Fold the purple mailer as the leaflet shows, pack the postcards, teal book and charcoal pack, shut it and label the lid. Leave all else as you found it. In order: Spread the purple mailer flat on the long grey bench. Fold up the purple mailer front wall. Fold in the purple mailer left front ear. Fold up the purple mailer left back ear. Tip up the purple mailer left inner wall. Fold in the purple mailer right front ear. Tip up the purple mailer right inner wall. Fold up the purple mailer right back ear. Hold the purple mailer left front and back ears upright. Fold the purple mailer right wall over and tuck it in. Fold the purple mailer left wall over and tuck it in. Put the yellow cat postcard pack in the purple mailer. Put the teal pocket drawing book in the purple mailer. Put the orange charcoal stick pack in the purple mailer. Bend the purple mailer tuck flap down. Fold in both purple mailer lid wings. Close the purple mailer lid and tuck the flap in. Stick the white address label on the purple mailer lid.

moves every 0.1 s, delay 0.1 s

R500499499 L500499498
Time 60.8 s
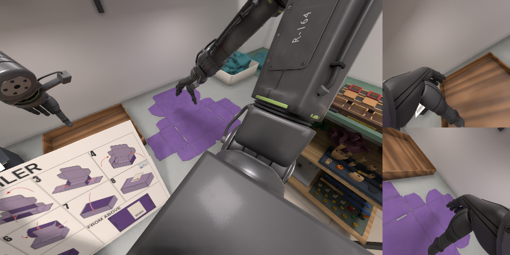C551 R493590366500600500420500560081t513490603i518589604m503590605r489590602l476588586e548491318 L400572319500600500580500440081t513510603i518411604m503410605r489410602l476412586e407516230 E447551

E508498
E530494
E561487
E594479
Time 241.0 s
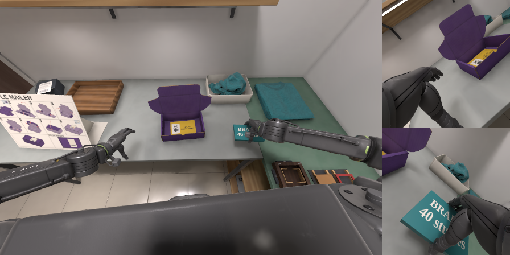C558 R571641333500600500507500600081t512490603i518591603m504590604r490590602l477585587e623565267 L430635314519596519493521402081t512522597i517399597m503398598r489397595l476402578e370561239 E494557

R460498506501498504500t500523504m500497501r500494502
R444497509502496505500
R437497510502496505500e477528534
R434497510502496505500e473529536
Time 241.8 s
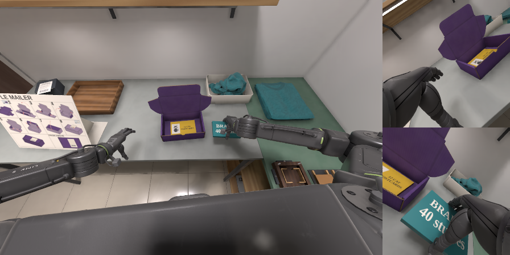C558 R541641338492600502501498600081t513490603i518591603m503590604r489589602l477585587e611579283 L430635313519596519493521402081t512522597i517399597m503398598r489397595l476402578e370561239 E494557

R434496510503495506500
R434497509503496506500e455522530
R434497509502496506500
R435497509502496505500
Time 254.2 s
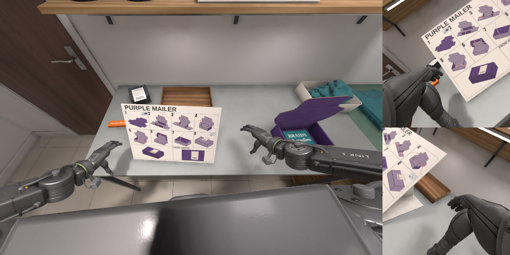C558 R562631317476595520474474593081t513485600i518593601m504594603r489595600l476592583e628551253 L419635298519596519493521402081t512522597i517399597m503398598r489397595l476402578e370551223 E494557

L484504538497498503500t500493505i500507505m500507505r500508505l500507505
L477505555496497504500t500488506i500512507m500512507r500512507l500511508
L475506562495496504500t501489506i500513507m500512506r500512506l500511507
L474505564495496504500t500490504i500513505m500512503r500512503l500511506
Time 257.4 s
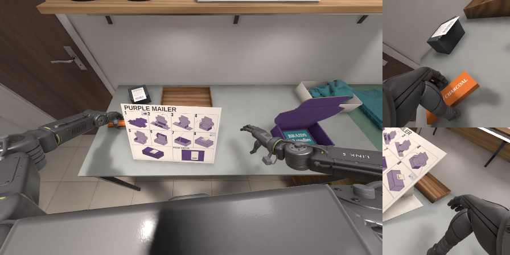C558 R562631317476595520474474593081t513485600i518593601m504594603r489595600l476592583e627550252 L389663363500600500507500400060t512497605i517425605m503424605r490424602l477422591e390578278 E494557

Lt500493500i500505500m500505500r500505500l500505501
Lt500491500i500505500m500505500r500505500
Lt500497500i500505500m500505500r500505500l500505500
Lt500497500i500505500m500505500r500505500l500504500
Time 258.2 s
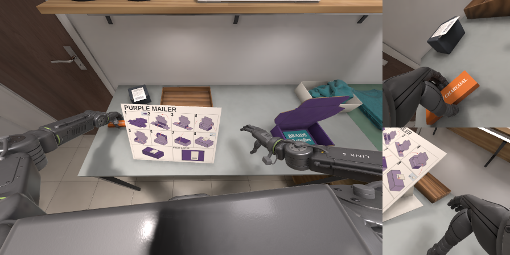C558 R562631317476595520474474593081t513485600i518593601m504594603r489595600l476592583e627550252 L389664363500600500507500400044t513489605i517432605m503432605r490433602l477432592e390578278 E494557

Lt499500500i500501500
hold
Lt500501500
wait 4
Lt500497500i500503500m500503500r500503500l500502500
Lt500495500i500505500m500505500r500505500l500505500
Li500505500m500505500r500505500
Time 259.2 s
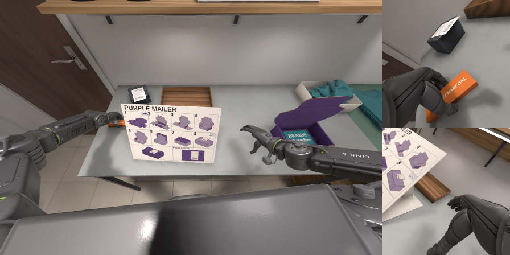C558 R562631317476595520474474593081t513485600i518593601m504594603r489595600l476592583e627550252 L389664363500600500507500400039t513487605i517435605m503435605r490434602l477433592e390578278 E494557

Lt500499500i500501500m500500499r500506500l500506500
Lt500493499i500502500m500500499
Lt501489498i500503499m500501499r500501500
Li500504499
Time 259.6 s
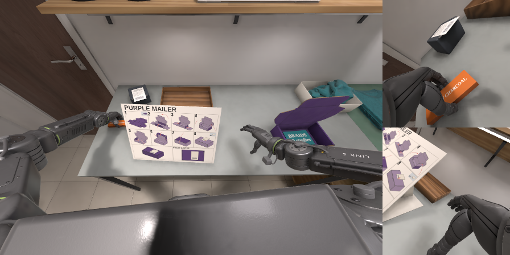C558 R562631317476595520474474593081t513485600i518593601m504594603r489595600l476592583e627550252 L389664363500600500507500400037t513486605i517437606m503437605r489438602l477439592e390578278 E494557

Lt500489498i500505499m500503500r500501500l500501500
Lt499491499
Li500506499
hold
hold
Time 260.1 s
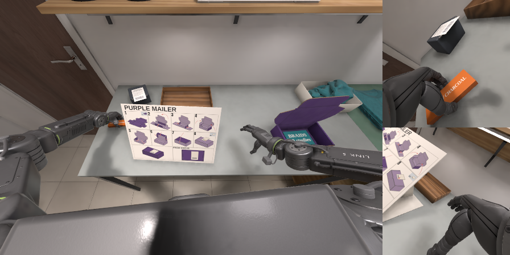C558 R562631317476595520474474593081t513485600i518593601m504594603r489595600l476592583e627550252 L389664363500600500507500400036t513485605i517437605m503437605r489438603l477440592e390578278 E494557

hold
hold
L501499498
hold
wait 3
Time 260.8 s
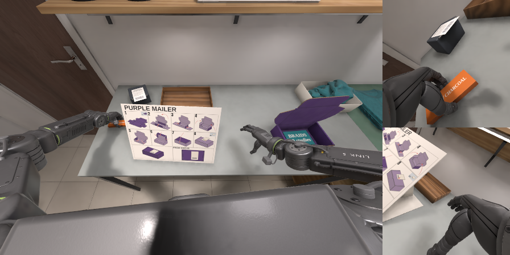C558 R562631317476595520474474593081t513485600i518593601m504594603r489595600l476592583e627550252 L389664363500600500507500400036t513485605i517437605m503437605r489438603l477440592e390578278 E494557

L500493499
L500485499
L500469499
L501455498
L500444498
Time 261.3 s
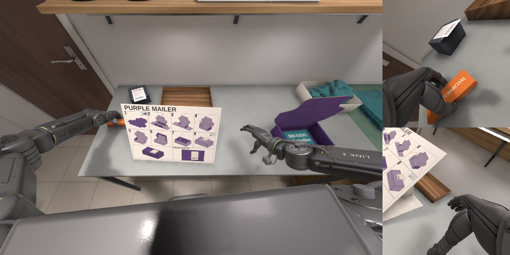C558 R562631317476595520474474593081t513485600i518593601m504594603r489595600l476592583e628550252 L389660363500600500507500400036t513485605i517437605m503437605r489438603l477440592e388576277 E494557

L501443498
L500456498e488478492
L501474499
hold
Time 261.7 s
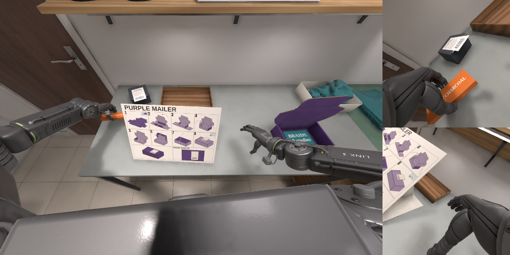C558 R562631317476595520474474593081t513485600i518593601m504594603r489595600l476592583e628550253 L389643363500600500507500400036t513485605i517437605m503437605r489438603l477440592e382568272 E494557

hold
hold
Lt498490498r501503499
L499498495
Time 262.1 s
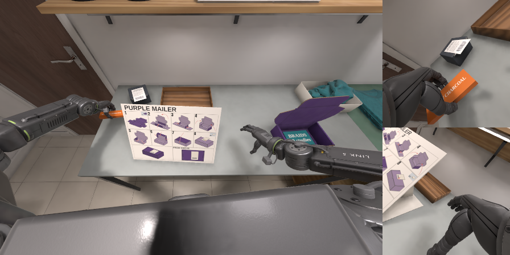C558 R562631317476595520474474593081t513485600i518593601m504594603r489595600l476592583e628550252 L389641363500600500507500400036t513485605i517437605m503437605r489438603l477440592e381566272 E494557

L497495479
L494492460
L491489445t500490499i500504500r500502499
L490487437
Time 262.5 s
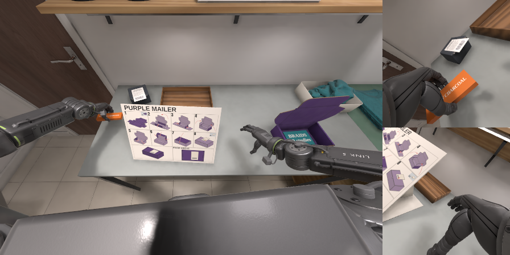C558 R562631317476595520474474593081t513485600i518593601m504594603r489595600l476592583e627550252 L388640356500600500507500400036t512486604i517437605m503437605r490438602l477440592e379565267 E494557

L490487434
L490487434
L491487434r500501500
L491486434
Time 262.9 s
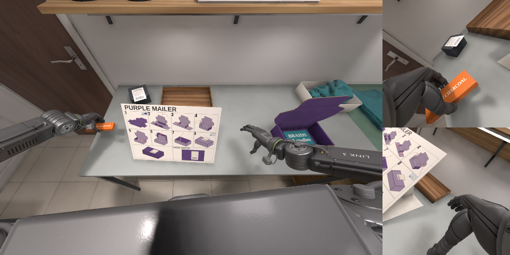C558 R562631317476595520474474593081t513485600i518593601m504594603r489595600l476592583e628550253 L384636337500600501507501400036t512485605i517437606m503437605r490437602l477440592e372560249 E494557

L491487433
L491487437
L494491453
hold
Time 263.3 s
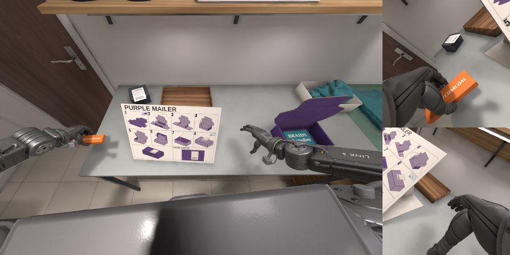C558 R562631317476595520474474593081t513485600i518593601m504594603r489595600l476592583e628550253 L381632317500600501507501400036t512485605i517437606m503437605r490437602l477440592e370554230 E494557

hold
L500499496
hold
hold
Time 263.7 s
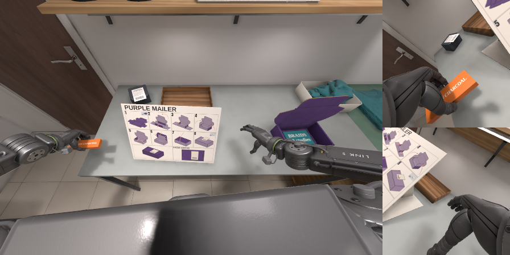C558 R562631317476595520474474593081t513485600i518593601m504594603r489595600l476592583e628551253 L381631312500600500507500400036t512485605i517437606m503437605r490437602l477440592e370551224 E494557

Lt501490498
B499497500
B498491500
B497483500
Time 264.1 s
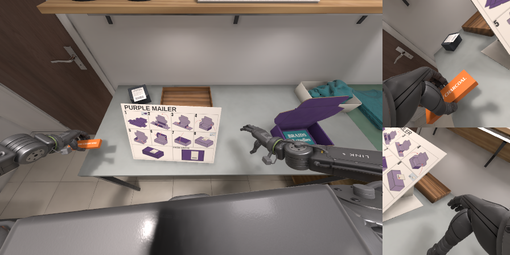C558 R562631317477595520474474593081t513485600i518593601m504594603r489595600l476592583e628551253 L381631312500600500507500400036t513485604i517437606m503437605r490437602l477440592e370551224 E494557

B495476499
B494470499
B492464499
B491458500
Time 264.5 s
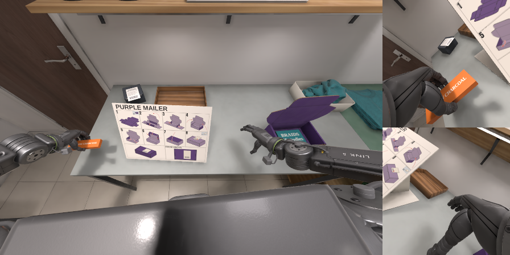C558 R562631317476595520474474593081t513485600i518593601m504594603r489595600l476592583e626550253 L381631312500600500507500400036t513485604i517437606m503437605r490437602l477440592e368551224 E494557

B490452500
B489447499
B488443499
B487439499
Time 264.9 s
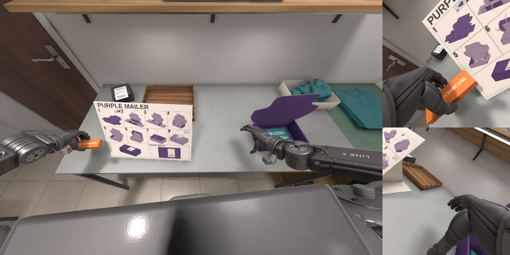C558 R562631317477595520474474593081t513485600i518593601m504594603r489595600l476592583e625550253 L381631312500600500507500400036t513485604i517437606m503437605r490437602l477440592e368551224 E494557

B487435499
B486433498
B486431499
B485429499
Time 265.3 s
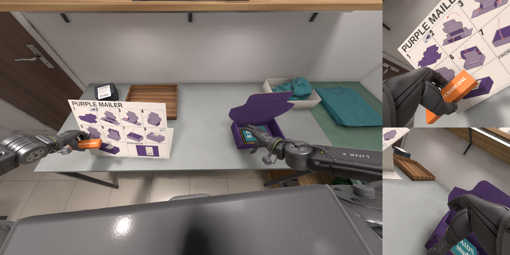C558 R562631317476595520474474593081t513485600i518593601m504594603r489595600l476592583e624550253 L381631312500600500507500400036t513485604i517437606m503437605r490437602l477440592e366551224 E494557

B485428499
B485428498
B485428499
B485429499
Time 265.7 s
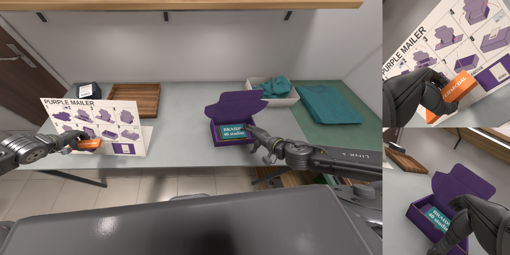C558 R562631317476595520474474593081t513485600i518593601m504594603r489595600l476592583e624551253 L381631312500600500507500400036t513485604i517437606m503437605r490437602l477440592e366551225 E494557

B486431499
B486434499
B487437499
B487441499
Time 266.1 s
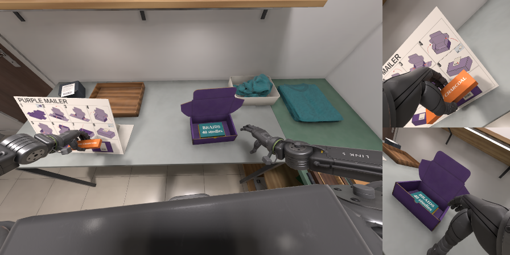C558 R562631317476595520474474593081t513485600i518593601m504594603r489595600l476592583e624551253 L381631312500600500507500400036t513485604i517437606m503437605r490437602l477440592e366551225 E494557

B489445499
B490450499
B491455499
Lt500491499i500505499m500504499 B491460499
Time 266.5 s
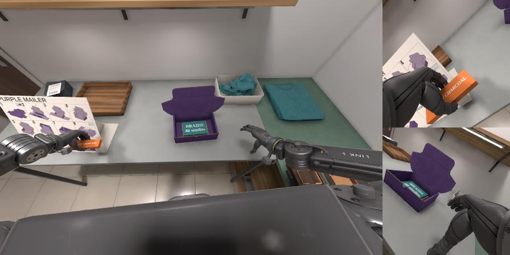C558 R562631317476595520474474593081t513485600i518593601m504594603r489595600l476592583e624551253 L381631312500600500507500400036t513485604i517437606m503437605r490437602l477440592e367551225 E494557

B493466499
B494473500
B496480500
B497487500
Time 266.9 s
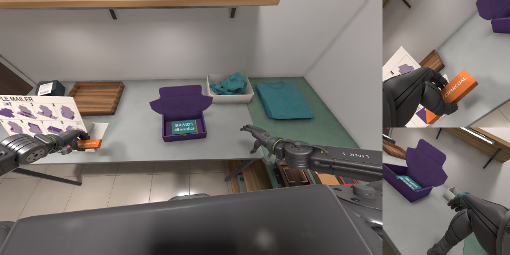C558 R561632317476595520474474593081t513485600i518593601m504594603r489595600l476592583e625551253 L380631312500600500507500400036t513486605i517437605m503437605r490437602l477440592e368551225 E494557

B499494500
hold
hold
hold
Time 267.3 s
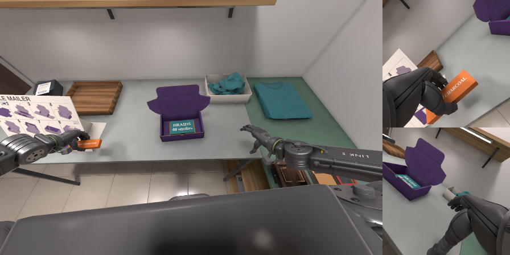C558 R562631317476595520474474593081t513485600i518593601m504594603r489595600l476592583e627551253 L381631312500600500507500400036t513486605i517437605m503437605r490437602l477440592e370551224 E494557

hold
hold
L522500505501500499500
L541502512501500498500
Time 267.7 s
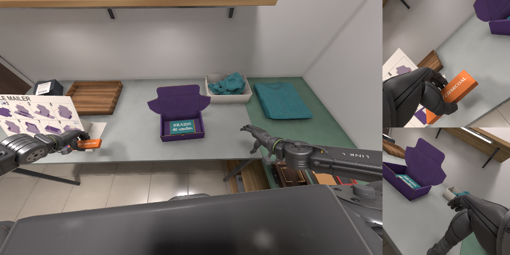C558 R562631317476595520474474593081t513485600i518593601m504594603r489595600l476592583e627551253 L381631312500600500507500400036t513486605i517437605m503437605r490437602l477440592e370551224 E494557

L558504518502500497500
L565504520502499496500
L568504520502499496500
L568503520502499495500
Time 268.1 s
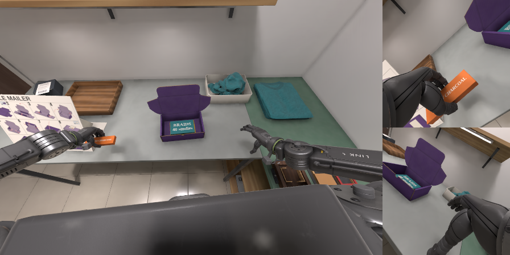C558 R562631317476595520474474593081t513485600i518593601m504594603r489595600l476592583e628551253 L398632318503600502507501400036t513486605i517437605m503437605r490437602l477440592e370554231 E494557

L568503520502500495500
L567503520503500495500
L568504521503500496500e513522552
L568504520503499496500
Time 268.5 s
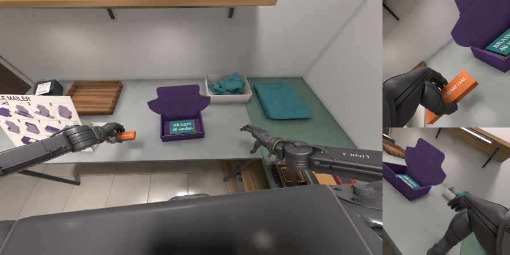C558 R562631317476595520474474593081t513485600i518593601m504594603r489595600l476592583e627550253 L419634325508600504508503400036t513486605i517437605m503437605r490437602l477440592e371561245 E494557

L568503520502499496500
L567503520502499496500
L567504520502500496500
L567504520502500496500e535524551
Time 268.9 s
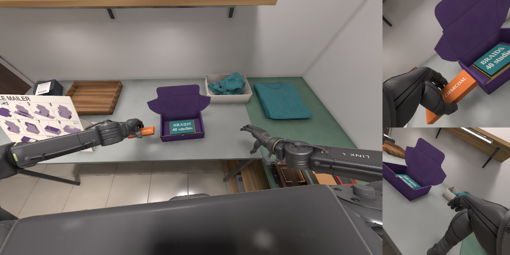C558 R562631317476595520474474593081t513485600i518593601m504594603r489595600l476592583e627550253 L441635331512599506509505401036t513486605i517437605m503437605r490437602l477440592e377568262 E494557

L567504520502500496500
L568503520502499495500
L568503520503499495500
L567504520503499495500e550522539
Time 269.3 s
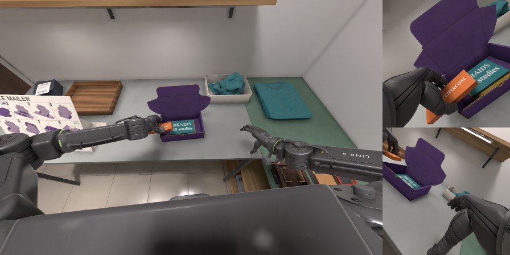C558 R562631317476595520474474593081t513485600i518593601m504594603r489595600l476592583e627550252 L462637338516598508510506401036t513486605i517437605m503437605r490437602l477440592e388576277 E494557

L567504520503499496500e552519537
L563503519502500496500
L546502513502500497500
L526501507
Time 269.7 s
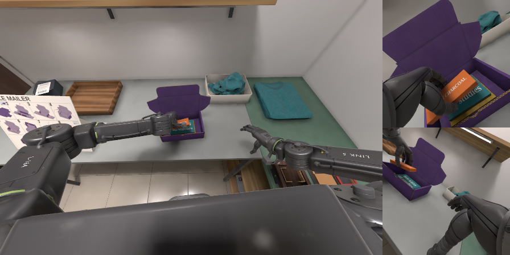C558 R562631317476595520474474593081t513485600i518593601m504594603r489595600l476592583e627550252 L483638345520597510511508401036t513486605i517437605m503437605r490437602l477440592e404583289 E494557

hold
hold
hold
hold
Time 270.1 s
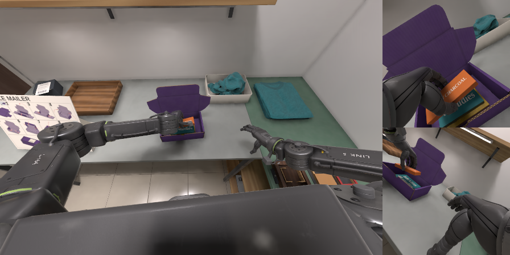C558 R562631317476595520474474593081t513485600i518593601m504594603r489595600l476592583e627550252 L487638346522597511511509401036t513486605i517437605m503437605r490437602l477440592e409585292 E494557

L500499499
hold
hold
L498499499
hold
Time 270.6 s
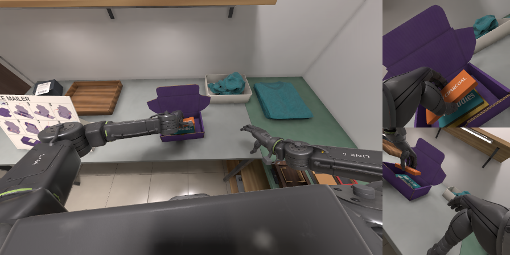C558 R562631317476595520474474593081t513485600i518593601m504594603r489595600l476592583e627550252 L487638346522597511511509401036t513486605i517437605m503437605r490437602l477440592e409585292 E494557

hold
hold
L499508507498500503500
L498516515497499506500
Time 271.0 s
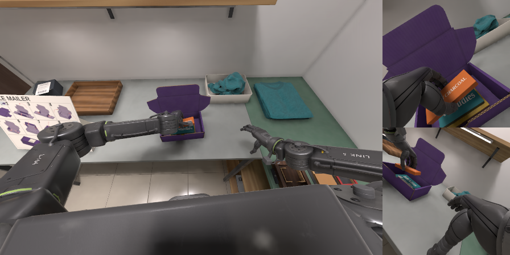C558 R562631317476595520474474593081t513485600i518593601m504594603r489595600l476592583e627550252 L487638346521597511511509401036t513486605i517437605m503437605r490437602l477440592e409585292 E494557

L499524520495499509500
L499528520495499511500
L499532515494500512500e529503512
L500533509494500512500
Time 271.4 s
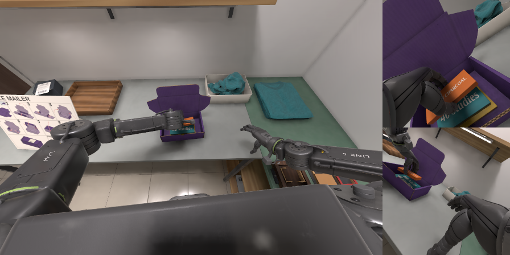C558 R562631317476595520474474593081t513485600i518593601m504594603r489595600l476592583e627550252 L486646352512599506511505401036t513486605i517437605m503437605r490437602l477440592e415586295 E494557

L500528505495500510500
L500521502497500508500
hold
L499505499
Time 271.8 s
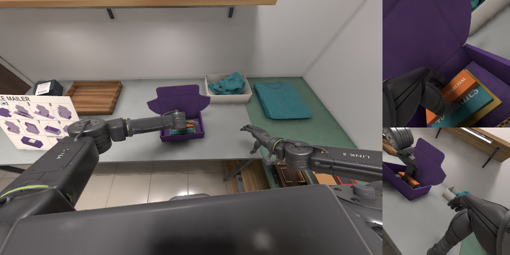C558 R562631317476595520474474593081t513485600i518593601m504594603r489595600l476592583e627550252 L486655354501600500511500401036t513486605i517437605m503437605r490437602l477440592e423587297 E494557

hold
hold
hold
Lt500493499i500503499m500502499r500501500
Lt500498500i500501500m500501500r500501500
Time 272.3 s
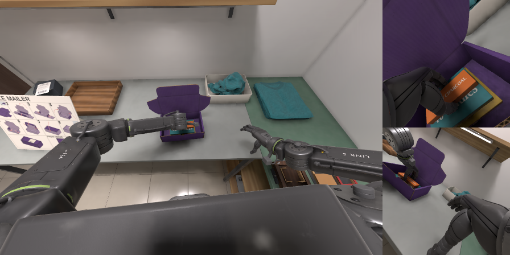C558 R562631317476595520474474593081t513485600i518593601m504594603r489595600l476592583e627550252 L486656354500600500511500401036t513486605i517437605m503437605r490437602l477440592e424588297 E494557

Lt500501500i500499500m500499500r500499500l500499500
Lt500501500i500499500m500499500r500498500l500498500
Lt500502500i500498500m500498500r500497500l500497500
Lt500502500i500497500m500497500r500497500l500497500
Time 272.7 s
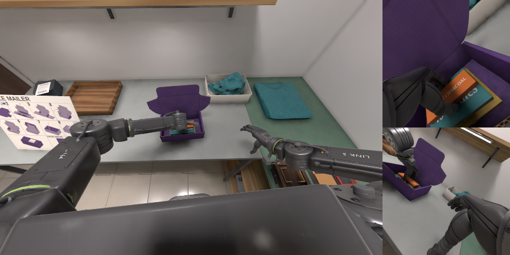C558 R562631317476595520474474593081t513485600i518593601m504594603r489595600l476592583e627550252 L486656354500600500511500401039t513487605i517436605m503436605r490436602l477439592e424588297 E494557

Lt500504500i500495500m500495500r500495500l500494500
Lm500496500l500493500
Lt500502500i500498500
Ll500495500
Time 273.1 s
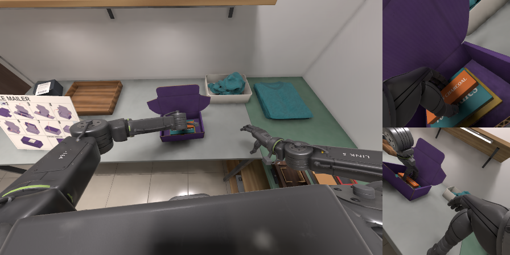C558 R562631317476595520474474593081t513485600i518593601m504594603r489595600l476592583e627550252 L486656354500600500511500401047t513491605i517431605m503431605r490431602l477432592e424588297 E494557

L499498499
L499492498501500497500
L499484496503500494500
L498471494505500490500
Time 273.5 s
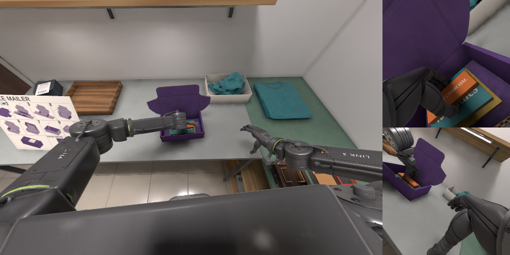C558 R562631317476595520474474593081t513485600i518593601m504594603r489595600l476592583e627550252 L486655354501600501511501401048t513491605i517431605m503431605r490431602l477428592e423588297 E494557

L498460490507500486500e470490492
L499457481507501485500e466490489
L500461473507501486500e468493487
L501473475
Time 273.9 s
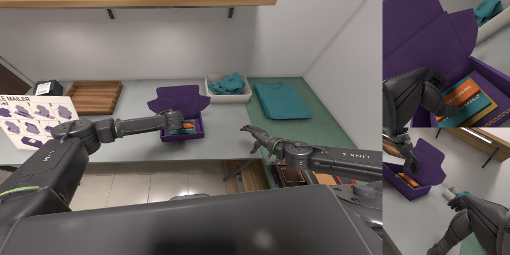C558 R562631317476595520474474593081t513485600i518593601m504594603r489595600l476592583e627550252 L487644351515599508511506401048t513491605i517431605m503431605r490431602l477428592e415585295 E494557

hold
L500494492501500498500
L499498497
hold
